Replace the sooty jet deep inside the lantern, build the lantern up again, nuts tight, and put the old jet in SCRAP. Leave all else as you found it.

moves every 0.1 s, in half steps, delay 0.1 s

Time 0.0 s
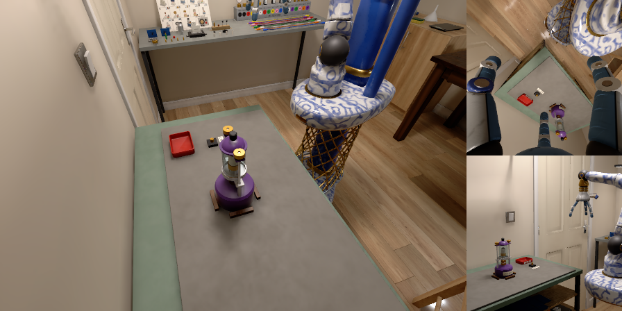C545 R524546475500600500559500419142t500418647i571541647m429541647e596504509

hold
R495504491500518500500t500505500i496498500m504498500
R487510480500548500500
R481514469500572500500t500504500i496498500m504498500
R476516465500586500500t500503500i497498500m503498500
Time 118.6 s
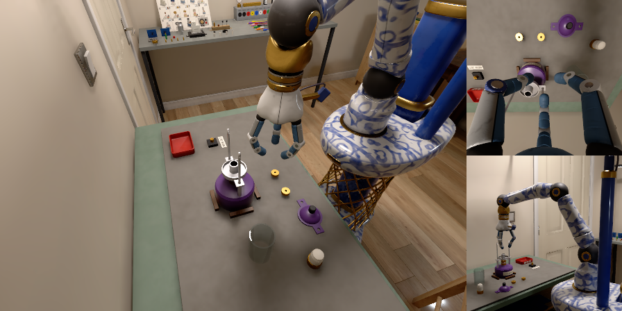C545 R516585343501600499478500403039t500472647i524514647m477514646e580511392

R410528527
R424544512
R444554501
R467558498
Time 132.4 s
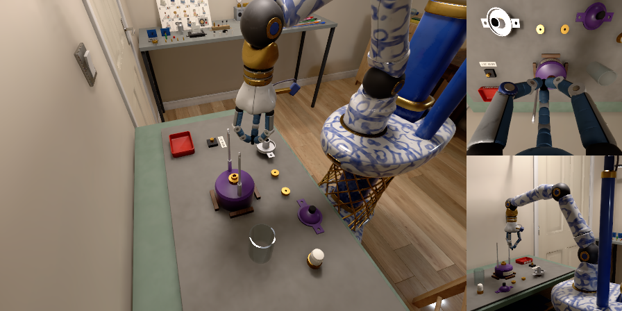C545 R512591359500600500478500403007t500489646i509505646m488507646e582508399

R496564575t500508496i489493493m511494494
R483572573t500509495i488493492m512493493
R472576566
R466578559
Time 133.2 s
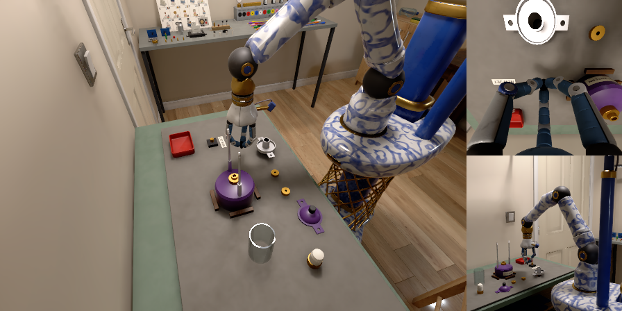C545 R503622385501600500477500403007t500489645i509505646m488507646e567516403

R487542514
R496526505
R500512500t500507496i490494494m511494494
Rt500506498i492495496m509495496
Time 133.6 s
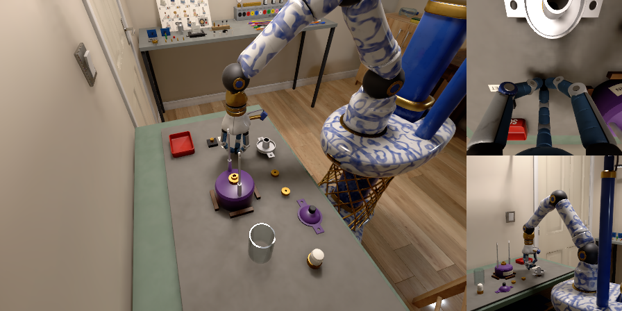C545 R500631388500600500477500403007t500489645i509505646m488507646e563518403

hold
hold
hold
R500502500
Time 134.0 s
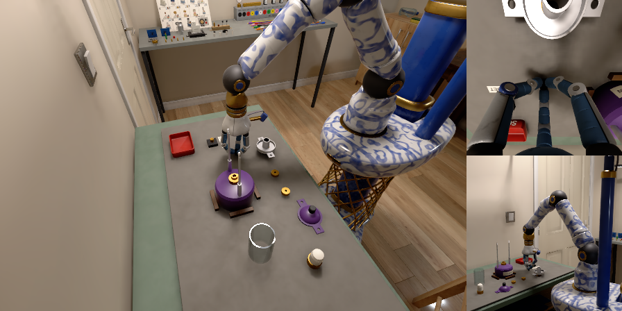C545 R500631388500600500477500403008t500488646i509505646m488507646e563518403

R500504500
R500506500
R500506500
R500506500
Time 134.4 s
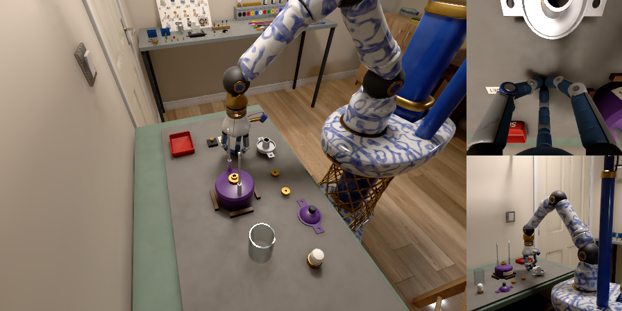C545 R500632388500600500477500403008t500488646i509505646m488507646e563519403

R500504500
hold
hold
Rt500503499i496497498m504497498
Rt500499500i499500500m501500500
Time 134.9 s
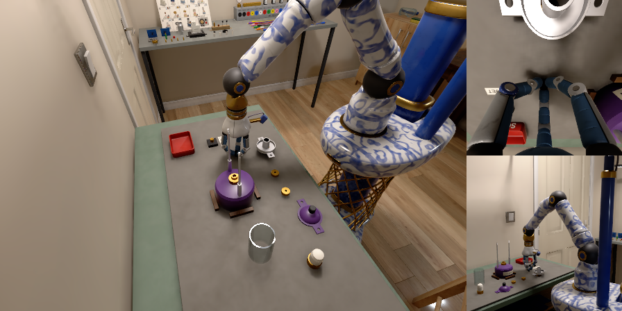C545 R500632388500600500477500403008t500488647i510505647m488507646e563519403

Ri501501500m499501500
Rt500499500i501501500m499501500
Rt500498500i502501500m498501500
Rt500497500i503501500m498501500
Rt500496500i503502500m497502500
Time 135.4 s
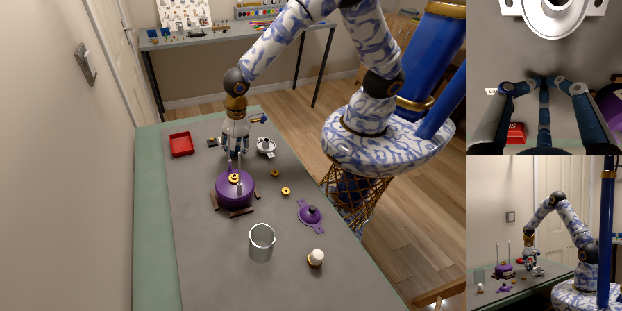C545 R500633388500600500477500403014t500485647i512506647m485508646e563519403

Ri504503500m498501500
Rt500498500m499500500
hold
hold
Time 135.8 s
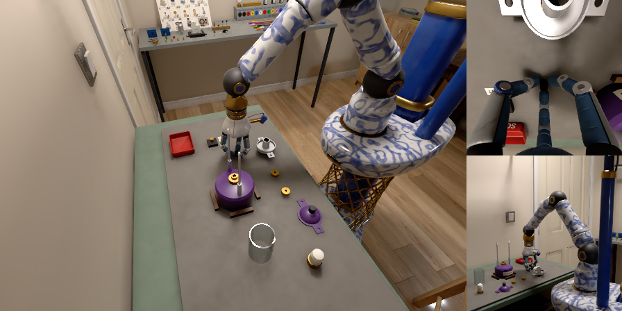C545 R500633388500600500477500403020t500482647i516509647m484509646e563519403

hold
R500486500t500497500i502501500m498502500
R498474501
R497468504i502501500
R494470506
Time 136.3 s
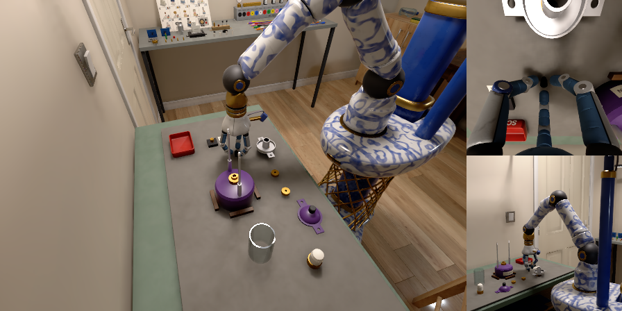C545 R500629388500600500477500403024t500480647i517510647m482510646e564518404

R481470515
R464472526
R447476541
R434478550
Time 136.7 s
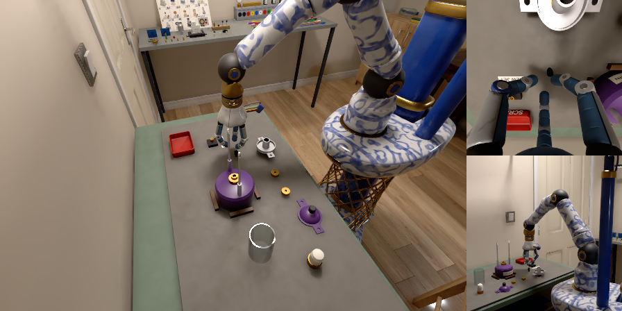C545 R494623392500600500477500403026t500479647i518510647m482511646e562519406

R432484551
R441492546
R454502537
R466510525
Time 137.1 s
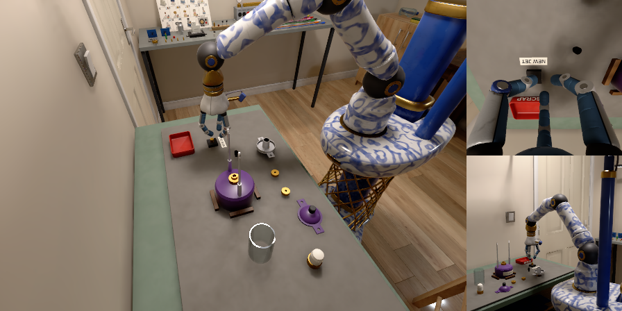C545 R481620402501600500477500403026t500479647i518510647m482511646e554526410

R480514513
R491512505
R500508500
hold
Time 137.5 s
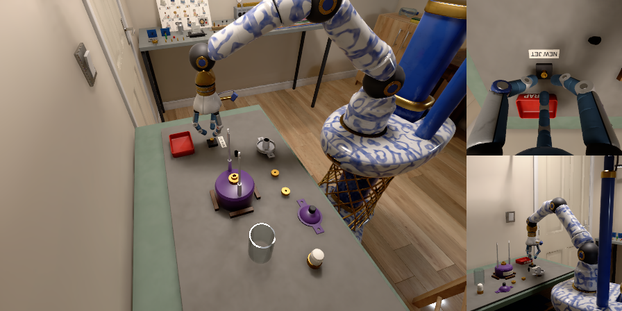C545 R477623404500600500477500403026t500479647i518510647m482511646e552528411

hold
hold
R501512502
R501524502
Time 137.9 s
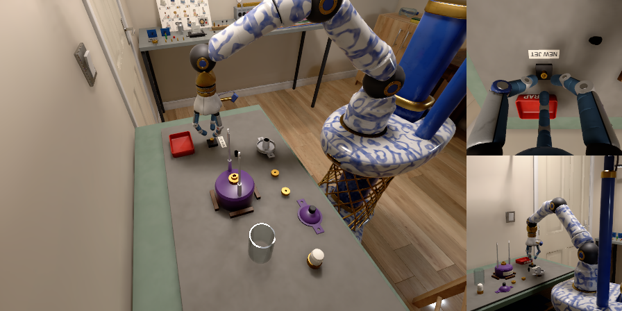C545 R477624404500600500477500403026t500479647i518510647m482511646e552528411

R501532502
R500532500
R500528500
R500520500
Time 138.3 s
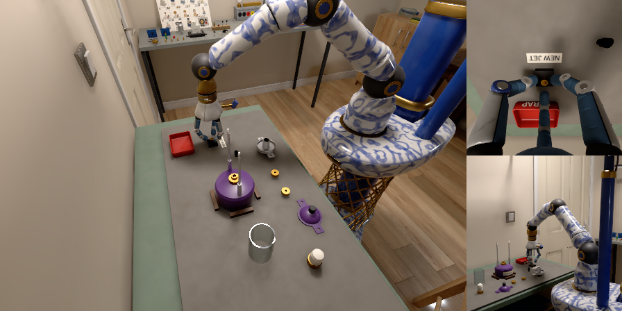C545 R477631404500600500477500403026t500479647i518510647m482511646e550531411

hold
hold
hold
R502500499t500505500i495497500m504498500
hold
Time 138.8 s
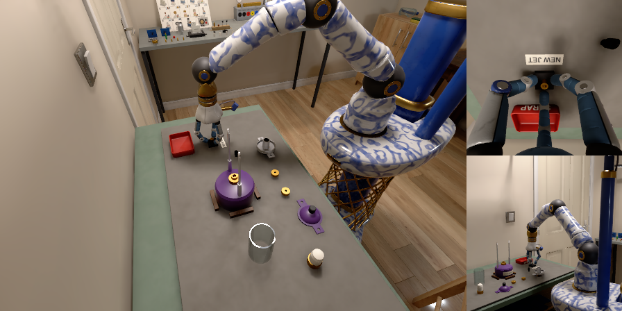C545 R477632404500600500477500403024t500480647i517510647m482510646e550531411

Rt500505500i495497500m504497500
Rt500505500i495497500m504497500
Rt500505500i495497500m504497500
Rt500505500i495497499m504498500
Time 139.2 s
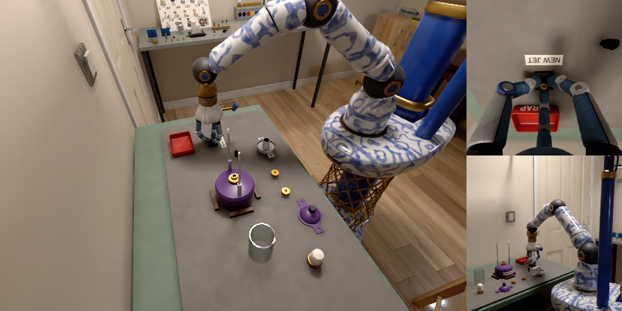C545 R478632404500600500477500403011t500487647i511506647m487507647e550531411

Rt500501500i498499499m501500500
Rt500504497i493496496m506497496
Rt500508495i488493493m511494493
Rt500511494i485491491m514492492
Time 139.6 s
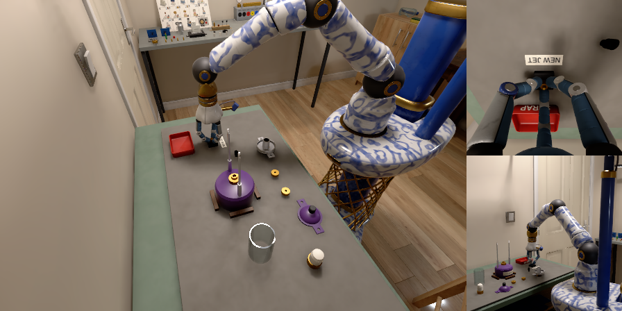C545 R478632404500600500477500403008t500488646i510506647m488507646e550531411

hold
Ri486493492
hold
hold
R500486500
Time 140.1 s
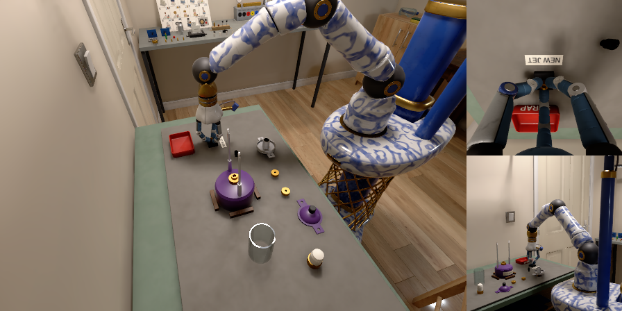C545 R478632404500600500477500403007t500488646i509505647m488506646e550531411

R500474500
R500468500
R502466499
R507466496
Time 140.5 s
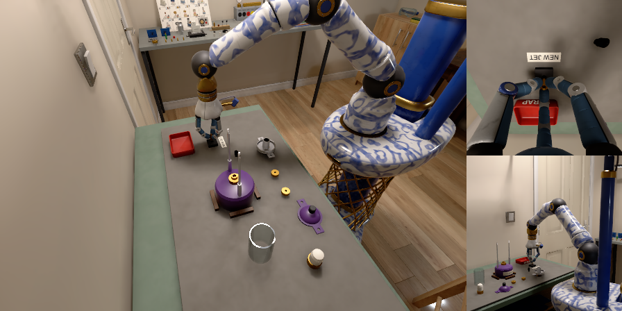C545 R478626404500600500477500403007t500488646i509505647m488506646e552529411

R515466490
R529458475
R541448459
R553438448
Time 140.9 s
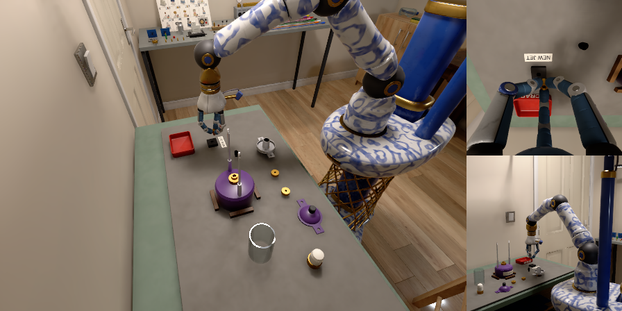C545 R483617399500600500477500403007t500488646i509505647m488506646e558522409

R557436441
R558434436
R556434432
R553434430
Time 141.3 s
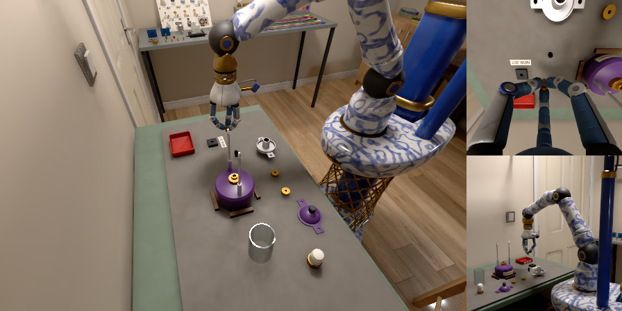C545 R496603386499600500477500403007t500488646i509505647m488506646e571513405

R549436427
R545438425
R538440420
R527446417
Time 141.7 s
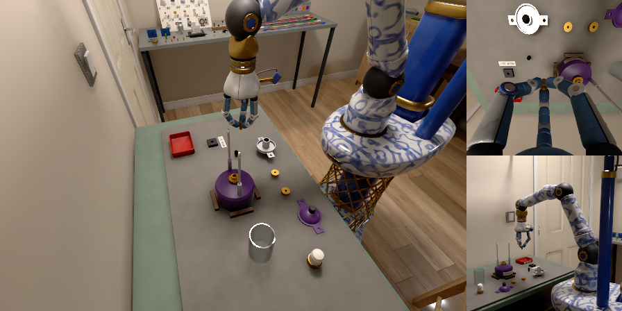C545 R505589370500600500477500403007t500489646i509505647m488506646e579509402

R516454413
R501474422
R486494433
R473520446m513491492
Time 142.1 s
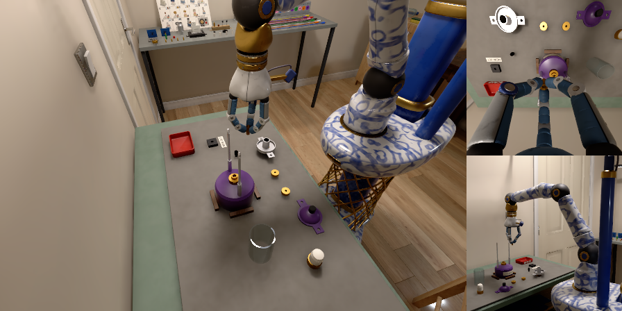C545 R506583353500600501477501403007t500489646i509505647m488506646e576512395

R467542457
R467566468
R471582480
R479582491
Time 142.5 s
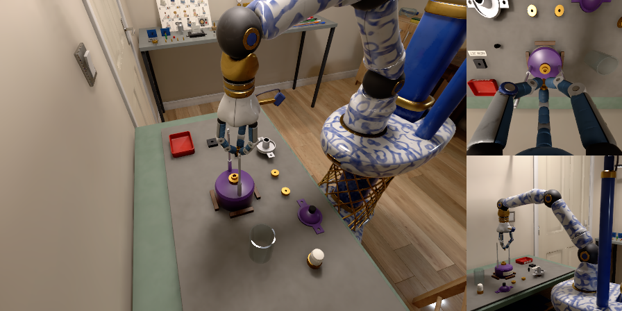C545 R500596346501600501478501403007t500488646i509505647m488506646e567519389

R489570497
R496548500
R500530500
R500514500
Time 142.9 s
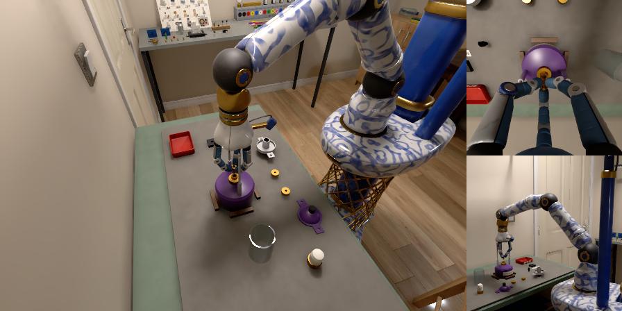C545 R498607346500600500477500403007t500488646i509505647m488506646e565522388

hold
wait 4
R500500500
R500504500
R500506500
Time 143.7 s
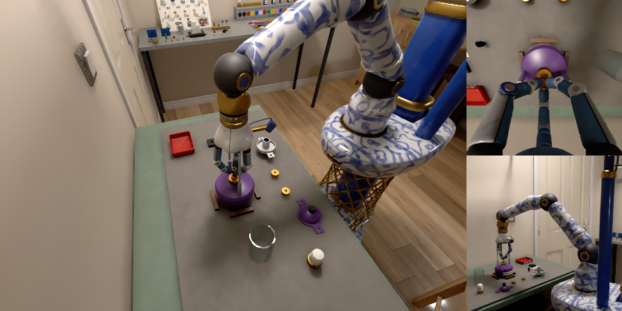C545 R498608346500600500477500403007t500488646i509505647m488506646e564522388

R500506500
R500508500
R500508500
R501508502
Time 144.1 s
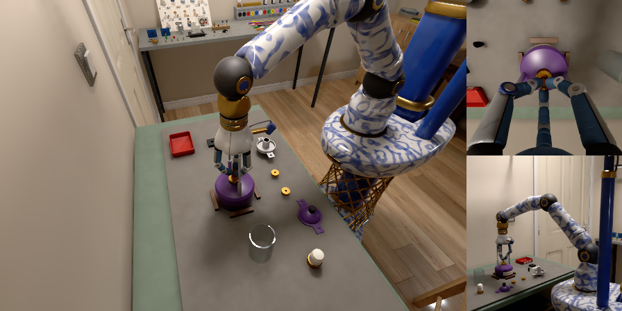C545 R498610345500600500477500403007t500488646i509505647m488506646e564523388

R501508502
R500508500
R500506500
R500504500
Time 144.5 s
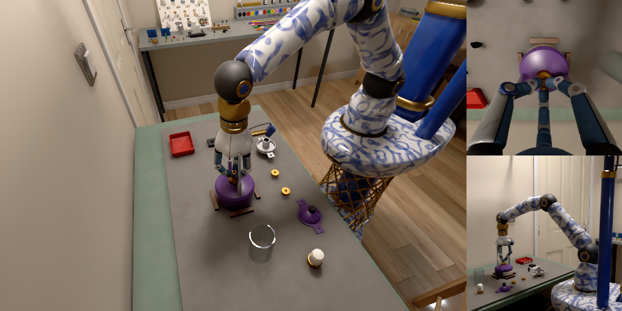C545 R498612346500600500477500403007t500488646i509505647m488506646e564523388

R500504500
R500502500
hold
R500500500
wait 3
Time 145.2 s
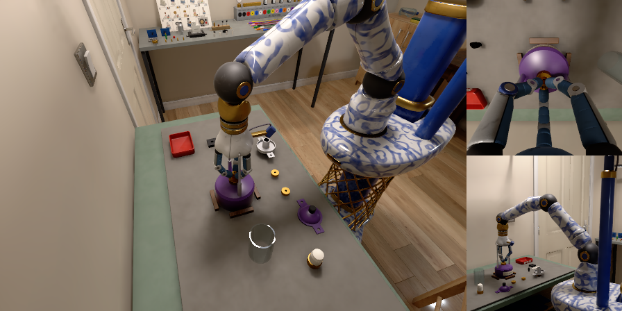C545 R498612346500600500477500403007t500488646i509505647m488506646e564523387

Rt499510495m514493492
hold
Rt500505498i493497497m507496497
Rt500499500i499500500m500499500
Ri501500500m499500500
Rt500499500i501501500m499501500
Rt500498499i502501499m498501499
Rt500497500i502502500
Rt500496500i503502500m497502500
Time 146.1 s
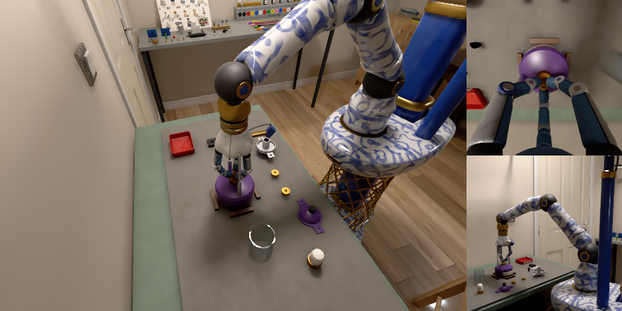C545 R498612346500600500477500403013t500486646i511506647m486507646e564523387

Ri505503500
Ri504502500m499501501
hold
hold
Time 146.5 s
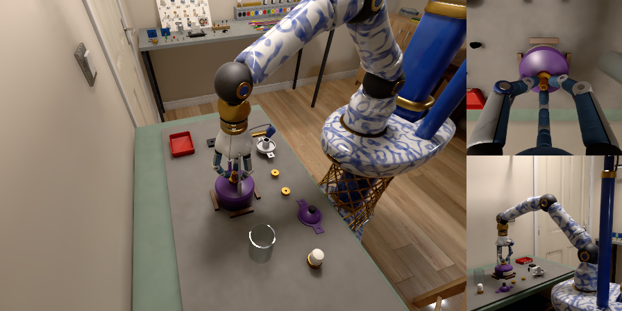C545 R498612346500600500477500403020t500482646i516509647m484509647e564523387

hold
R500482500t500494500i505503500m496503500
R501466502t500490500i508505500m492505500
R504460503
